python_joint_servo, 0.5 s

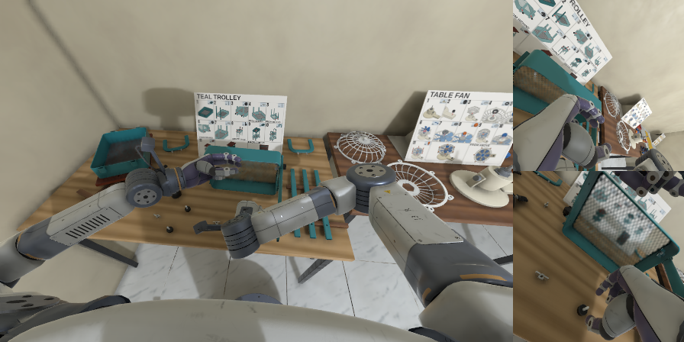R joints 69 6 -105 119 27 -103 113, 374 66 62, 5 0 -100, 100 0 5, 22, tips 15 21 124, 15 73 125, 6 43 74, -10 40 66, -21 39 60. L joints 14 63 -30 133 71 -20 97, 440 92 271, 0 -100 0, -94 0 34, 34, tips 15 -22 124, 23 -72 125, 6 -71 125, -10 -40 66, -22 -39 60. Torso joints 631. Base. Head 5 49. Camera 127 7 619, 65 5 -76, 8 -100 0
right.servo_j([1.204, 0.107, -1.836, 2.071, 0.475, -1.798, 1.979])
right.gripper.move(0.022)
right.move_thumb(0.015, 0.021, 0.124)
right.move_index(0.015, 0.073, 0.125)
right.move_middle(0.006, 0.043, 0.074)
right.move_ring(-0.010, 0.040, 0.066)
right.move_little(-0.021, 0.039, 0.060)
left.servo_j([0.239, 1.107, -0.519, 2.328, 1.236, -0.346, 1.695])
left.gripper.move(0.034)
left.move_thumb(0.015, -0.022, 0.124)
left.move_index(0.023, -0.072, 0.125)
left.move_middle(0.006, -0.071, 0.125)
left.move_ring(-0.010, -0.040, 0.066)
left.move_little(-0.022, -0.039, 0.060)
torso.move(0.631)
base.move(0.000, 0.000, 0.000)
head.move(0.082, 0.859)

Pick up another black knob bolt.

right.servo_j([1.189, 0.108, -1.850, 2.058, 0.456, -1.784, 1.983])
right.gripper.move(0.023)
right.move_ring(-0.010, 0.041, 0.066)
right.move_little(-0.021, 0.039, 0.059)
left.move_index(0.024, -0.072, 0.125)
left.move_little(-0.021, -0.039, 0.059)
head.move(0.083, 0.859)
